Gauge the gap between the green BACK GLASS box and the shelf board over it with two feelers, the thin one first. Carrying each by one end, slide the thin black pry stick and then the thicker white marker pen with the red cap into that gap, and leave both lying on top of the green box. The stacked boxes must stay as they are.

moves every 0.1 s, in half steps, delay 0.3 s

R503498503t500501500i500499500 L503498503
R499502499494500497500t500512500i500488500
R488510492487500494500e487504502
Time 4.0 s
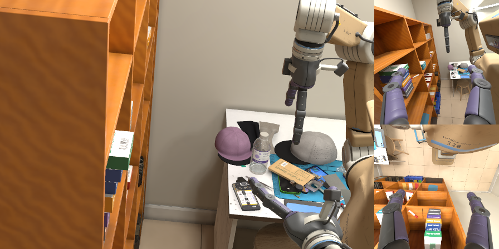C533 R573669525500600500494500400126t500426646i500574647e614641566 L562667462491507599599513508126t500575646i500426647e581704356

R474520484480502490500t500511499i500489499
R459530476473504488500t500507499i500490499
R445538474467504492500t500506500i500489500e462514514
R432546473464506495500t500506500i500488500e468512511
R425550478465508500500t500506500i500488500e475510510
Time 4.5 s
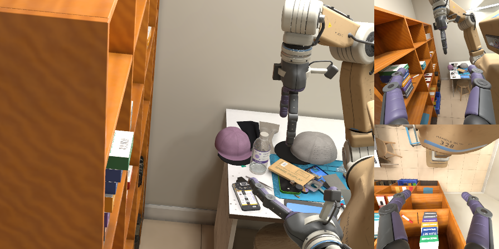C533 R568673521506599489493489401105t500439646i500560647e611642567 L562667462491507599599513508126t500575646i500426647e581704356

R420556484468508506500t500507500i500488500e479510508
R419562494472508513500t500507500i500488500e483510509
R418566504480510519500t500508500i500488500e482510511
R420566513485510522500t500508500i500488500e479514514
R420568522491510524500t500508500i500488500e475516515
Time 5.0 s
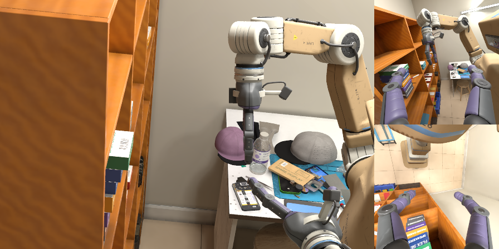C533 R548687514507591459487460409078t500449646i500543647e602646570 L562667462491507599599513508126t500575646i500426647e581704356

R425568529495508526500t500508500i500488500e474518517
R428568534500508527500t500511500i500488500e474520517
R431568540504508528500t500512500i500488500e474522520
R434568545509508532500t500512500i500488500e471524523
R439566552513506531500t500512500i500495500e473528524
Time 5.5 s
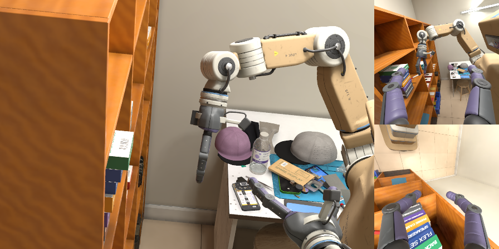C533 R525706518487586450489449415049t500461646i500526647e596650574 L562667462491507599599513508126t500575646i500426647e581704356

R440566556516506530500t500512500i500495500e470532524
R443564562520506532500t500512500e470534524
R449560565524504530500t500502499i500493498e471538525
R454556569525504529500t500509496i500483493e470542527
R458552570527504527500t500504499i500494498e473544527
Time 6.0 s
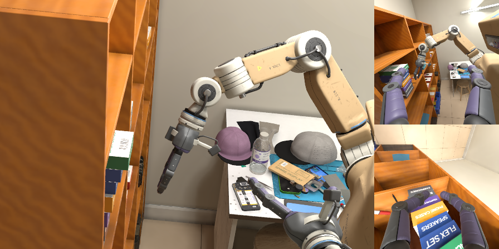C533 R506725531462583460498456410018t500479646i500515647e589657581 L562667462491507599599513508126t500575646i500426647e581704356

R462548571530504527500t500511497i500488495e473544527
R468546571532504524500t500499503i500510504e476548527
R472540566532504521500t500498502e475548521
R473536559531502520500e477544514 L504498501
R467536545523502516500e472548507
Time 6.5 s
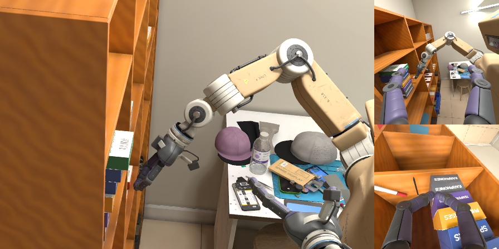C533 R493740550441579481503479402000t500489644i500503643e582668589 L562667462491507599599513508126t500575646i500426647e581704356

R458540532513502509500e465558500
R456538519e464558495
R461530507e470548489
R477518501e478532488
R494506500e490516493
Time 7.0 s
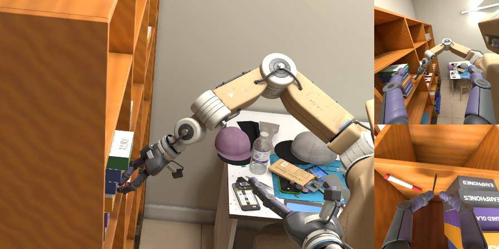C533 R483752563432574498503500400010t500486646i500513647e576681593 L562667463491507599599513508126t500575646i500426647e581704356

Re494508497
hold
hold
hold
hold
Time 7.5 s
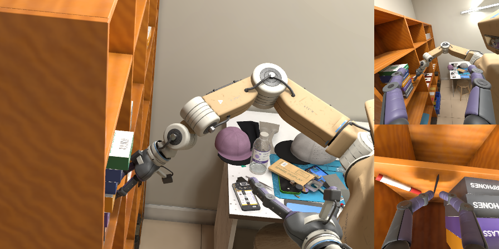C533 R478755563432573498503500400010t500486646i500513647e572688592 L562667462491507599599513508126t500575646i500426647e581704356

R504496501
R506494503
R506494503
hold
hold
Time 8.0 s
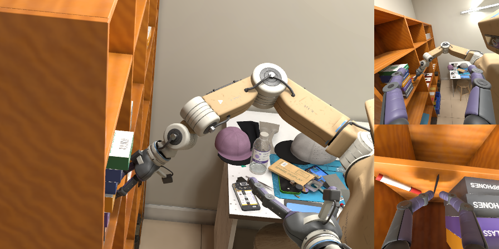C533 R478755564432573498503500400010t500486646i500513647e572688592 L562667462491507599599513508126t500575646i500426647e581704356

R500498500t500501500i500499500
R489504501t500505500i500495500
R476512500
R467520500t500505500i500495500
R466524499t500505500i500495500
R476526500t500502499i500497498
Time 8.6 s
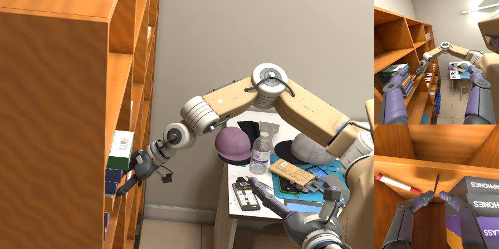C533 R477755564432573498503500400007t500488646i500512647e571688592 L562667463491507599599513508126t500575646i500426647e581704356

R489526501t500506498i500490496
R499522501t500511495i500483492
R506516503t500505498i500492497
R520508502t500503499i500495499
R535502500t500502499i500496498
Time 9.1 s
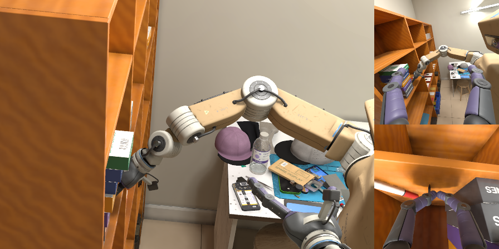C533 R469763563432573498503500400000t500493646i500507646e566695586 L562667462491507599599513508126t500575646i500426647e581704356

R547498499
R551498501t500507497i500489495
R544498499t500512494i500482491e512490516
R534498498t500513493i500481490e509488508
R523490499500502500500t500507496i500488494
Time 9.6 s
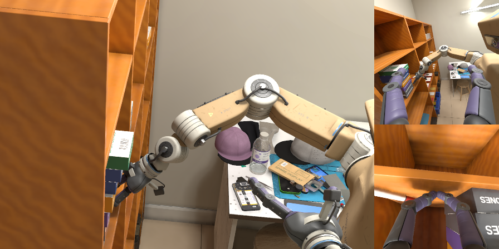C533 R475765563431573498503500400000t500493646i500506646e569695591 L562667462491507599599513508126t500575646i500426647e581704356

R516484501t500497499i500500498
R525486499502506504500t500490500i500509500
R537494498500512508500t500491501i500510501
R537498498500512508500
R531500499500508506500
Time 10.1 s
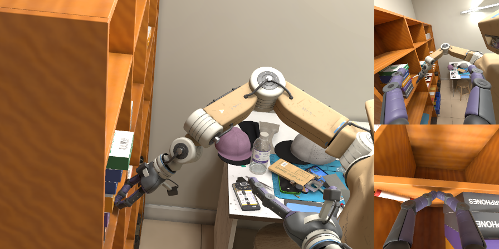C533 R482764563431573499502500400000t500493645i500505646e572691595 L562667463491507599599513508126t500575646i500426647e581704356

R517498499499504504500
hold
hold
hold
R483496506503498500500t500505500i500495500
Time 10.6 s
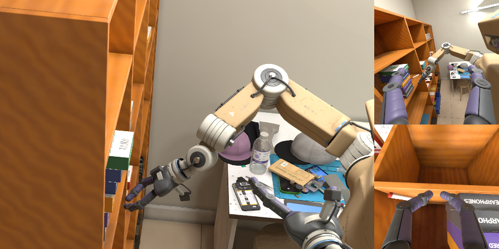C533 R489763562427568504494500400014t500484646i500515647e574691597 L562667462491507599599513508126t500575646i500426647e581704356

R461492513504496498500
R440490518506496497500t500506500i500495500
R425488523507494498500t500506500i500494500
R419486526507494501500t500505500i500495500
R419486526507494501500t500505500i500494500
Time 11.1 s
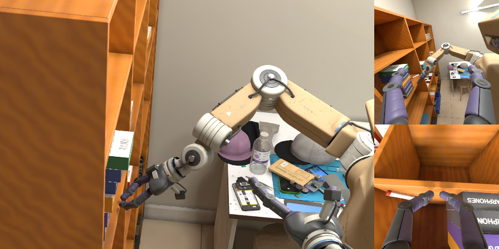C533 R485763564427568505495501400008t500488646i500512647e573692596 L562667463491507599599513508126t500575646i500426647e581704356

R422488526508494500500t500503499i500495498
R430492523508494500500t500508497i500489495
R450504516t500505498i500493497
R472518510
R489524506
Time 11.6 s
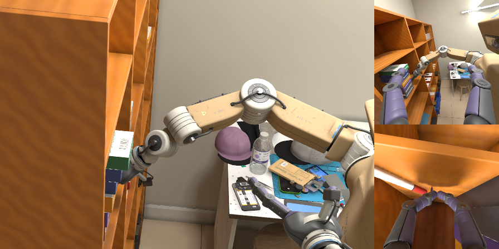C533 R465761570428570505500507400000t500493647i500507648e565696583 L562667463491507599599513508126t500575646i500426647e581704356

R504520504501500501500
R524512503t500504498i500494497
R544504499
R557504497t500508496i500488494
R561504499t500512493i500482490
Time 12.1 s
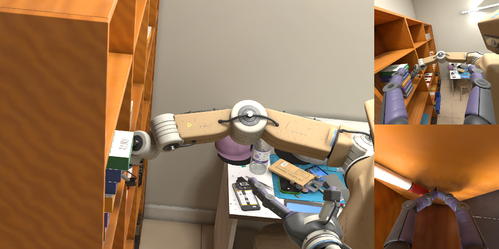C533 R454765572428570505503510401000t500494646i500507647e560704574 L562667462491507599599513508126t500575646i500426647e581704356

R562504497t500513493i500481490
R559502497t500506497i500490495
R552502496t500509495i500485492
R542500498t500512494i500481490
R525492499t500508496i500486493
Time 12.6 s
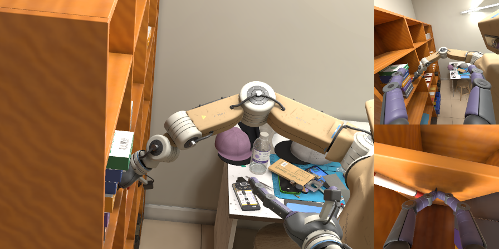C533 R467765571428569506502511401000t500495645i500506646e567698589 L562667462491507599599513508126t500575646i500426647e581704356

R513482501497502497500t500498499i500498498
R504470501490506496500t500492501i500507501
R503464503487510494500
R503466503487512494500i500506501
R503474500488510495500
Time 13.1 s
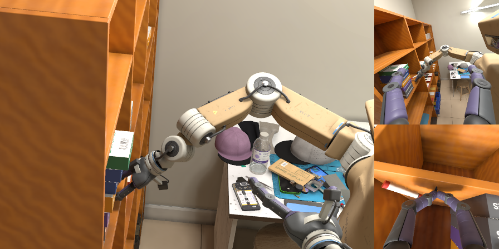C533 R475763571428570506502510401000t500494645i500506646e571696594 L562667463491507599599513508126t500575646i500426647e581704356

R503484500t500499500
hold
hold
hold
R486506503t500505500i500495500
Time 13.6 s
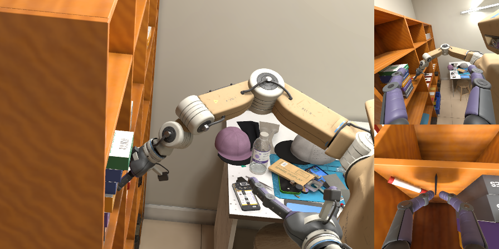C533 R475757571432573504494500400009t500487646i500513647e571693593 L562667462491507599599513508126t500575646i500426647e581704356

R471516506
R471524506t500505500i500495500
R482528502t500505500i500494500
R493528502t500502499i500496498
R504520501t500507497i500490495e494508492
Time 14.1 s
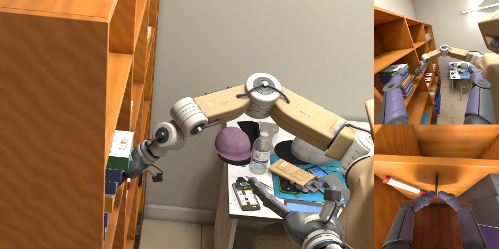C533 R471760571432573504494500400002t500491646i500509647e569694591 L562667463491507599599513508126t500575646i500426647e581704356

R521510500t500507497i500489495e503498506
R538502500t500506498i500492497
R548500501t500507497i500490496
R551500501i500489495
R547502499t500508496i500487494
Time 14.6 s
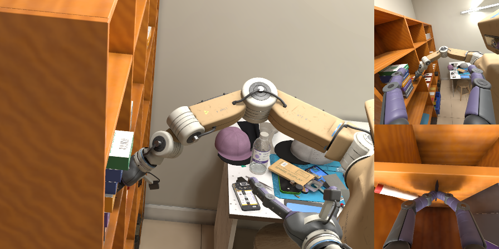C533 R471765571432573504494500400000t500494646i500506646e567697589 L562667462491507599599513508126t500575646i500426647e581704356

R538500500
R524492500t500504497i500492496
R517486502500500500500t500496500i500502499
R524488500502500504500t500491500i500509500
R537494498500500508500t500491501i500510501
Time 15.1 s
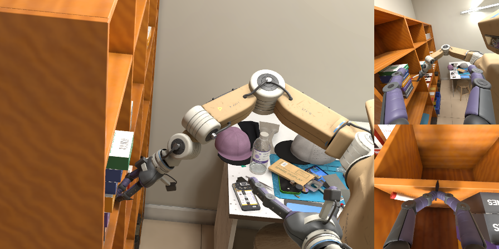C533 R482765571432573504494500400000t500494646i500506646e573695597 L562667463491507599599513508126t500575646i500426647e581704356

R540496498500500508500
R530498500499500507500
R516498501
R507500501
R503498500
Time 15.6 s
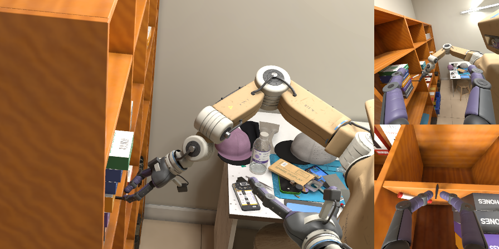C533 R489763571428569505494500400014t500484646i500515646e577695603 L562667463491507599599513508126t500575646i500426647e581704356

hold
R503498500
R499504499
R496512499501502501500
R497512500
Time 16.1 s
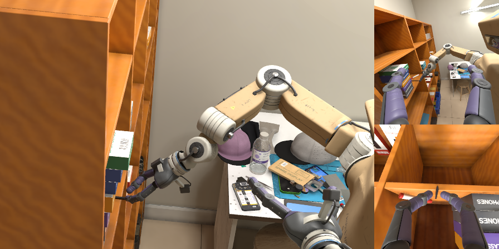C533 R490763571427568504494500400015t500484646i500515647e578695604 L562667463491507599599513508126t500575646i500426647e581704356

R500510500
hold
hold
hold
Rt500506500i500495500
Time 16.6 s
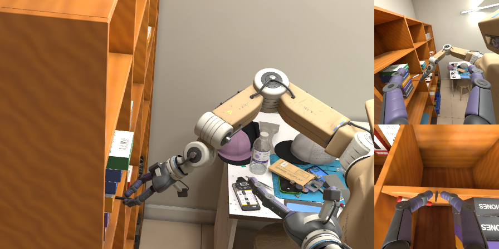C533 R488767570427568505493500400015t500484646i500515647e577697603 L562667463491507599599513508126t500575646i500426647e581704356

R501498501
Ri500495500
Rt500506500i500495500
Rt500505500i500495500
Rt500501499i500498499
Rt500506496i500489494
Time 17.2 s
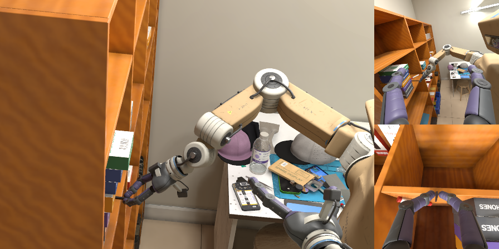C533 R488767570427568505493500400005t500489646i500511647e577697603 L562667463491507599599513508126t500575646i500426647e581704356

Rt500512493i500480489
Rt500516491i500476487
Rt500515492i500478488
hold
Rt500514493
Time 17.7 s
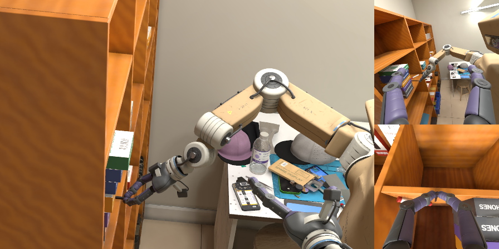C533 R488767570427568505493500400001t500491646i500509646e577697603 L562667463491507599599513508126t500575646i500426647e581704356

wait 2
R510480498e501484496
R520462496
R532454489
R542452481
R555446469
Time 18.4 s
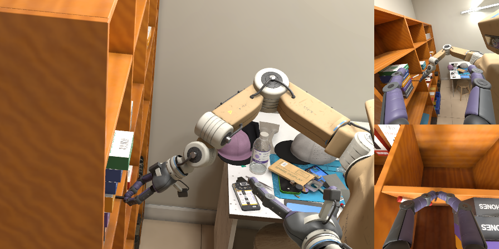C533 R489765570427568505493501400000t500492645i500509646e577696603 L562667463491507599599513508126t500575646i500426647e581704356

R566440460
R570436456
R570436456e509440473
R572436454e514430467
R572432454500500500500e526416456
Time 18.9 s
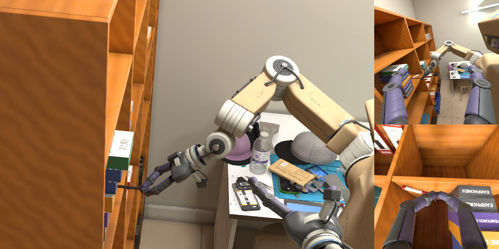C533 R501752564427568505493500400000t500492645i500509646e581687603 L562667463491507599599513508126t500575646i500426647e581704356

R569430454e540406447
R563426452e544412446
R552424450
R543418447
R532416445
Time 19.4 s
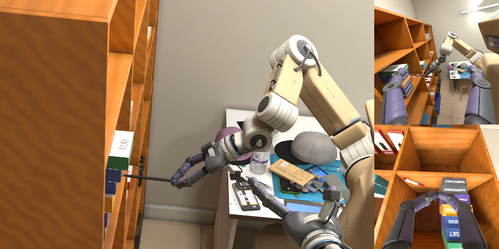C533 R519734551426567505494500400000t500492645i500509646e588666594 L562667463491507599599513508126t500575646i500426647e581704356

R520414445500500500500
R513412444e530464452
R509412446e529468451
R505416450e522474452
R498422455500498503500e516480453
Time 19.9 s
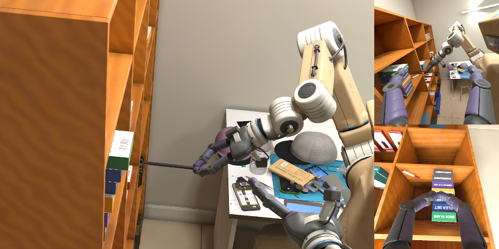C533 R529712537426567505493500400000t500492645i500509646e598651581 L562667462491507599599513508126t500575646i500426647e581704356

R486444474
R478464491
R485484502
hold
hold
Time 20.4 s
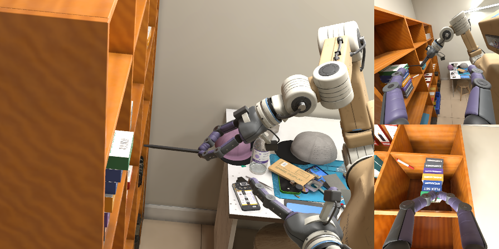C533 R528692524426567505494501400000t500492645i500509646e604645569 L562667462491507599599513508126t500575646i500426647e581704356

hold
hold
hold
R482500505500498500500
R459502509499496499500
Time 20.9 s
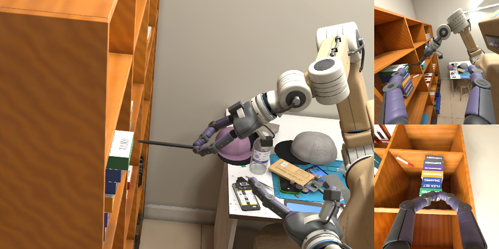C533 R525690524425566505494500400000t500492645i500509646e603645568 L562667462491507599599513508126t500575646i500426647e581704356

R440502510
R427500509
R424500506
R424498506
R424498506500498503500e465520468
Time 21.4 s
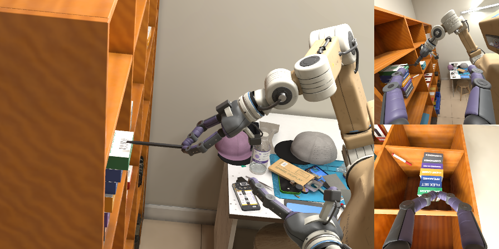C533 R517691525426567503496500400000t500492645i500509646e598647567 L562667462491507599599513508126t500575646i500426647e581704356

R424498506
R428498507
R434500507
R445502507500500500500
R463504504500500494500
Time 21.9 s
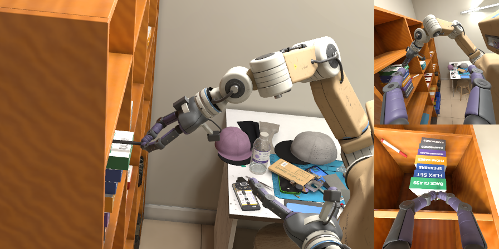C533 R495691526426567503497500400000t500492645i500509646e588652559 L562667462491507599599513508126t500575646i500426647e581704356

R476506505500500492500
R486504503500500494500t500511495i500483492
R496500502500500497500t500504499i500494498
Rt500499500i500501500
R504498504t500497500i500503500
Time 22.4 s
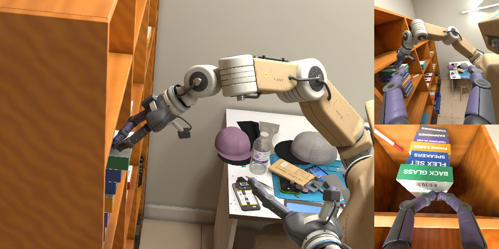C533 R481693527429571502497500400000t500492645i500509646e580660548 L562667462491507599599513508126t500575646i500426647e581704356

Rt500496499i500504499
hold
Ri500502500
Rt500498501i500502501
Rt500498501
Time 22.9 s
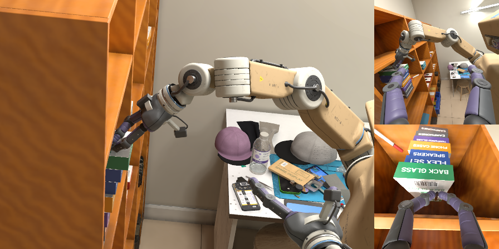C533 R480693527430572502497500400006t500489645i500512646e579662544 L562667462491507599599513508126t500575646i500426647e581704356

Rt500498501
hold
hold
Rt500499500
hold
R507502507
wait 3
